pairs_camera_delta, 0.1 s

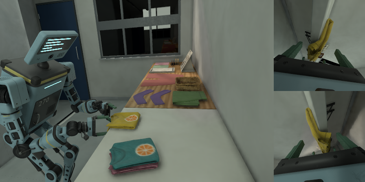R -195 222 1107, 94 -3 33, -9 93 34, 110. L -164 174 1240, 73 30 -62, 9 -93 -34, 110. Base. Camera 556, -7 -95 -31

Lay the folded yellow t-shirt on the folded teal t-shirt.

R: position x=+9 y=-1 z=-1 rotation rx=+0.0 ry=+0.1 rz=+0.1 | L: position x=+8 y=+0 z=-4 rotation rx=-0.1 ry=-0.1 rz=+0.5 | base forward=+0 left=+0 turn_left=+0.0
